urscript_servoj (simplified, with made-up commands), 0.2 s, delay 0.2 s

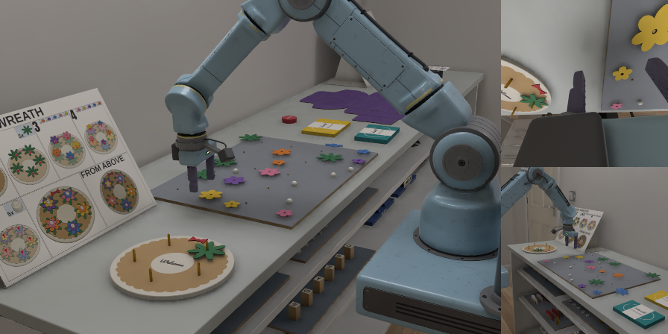R joints -4 43 8 94 -20 51 -7, 604 89 75, -1 1 -100, 14 -99 -1, 72. Torso joints 492. Base. Camera -146 1094 563, 49 -81 -34, -86 -51 -3
servoj([-0.0714, 0.7456, 0.1322, 1.6468, -0.3510, 0.8894, -0.1216])
rq_move(0)
set_torso([0.492])
set_base([0.000, 0.000, 0.0000])

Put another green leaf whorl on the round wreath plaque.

servoj([0.0504, 0.8624, 0.1050, 1.3902, -0.3749, 1.0501, -0.2539])
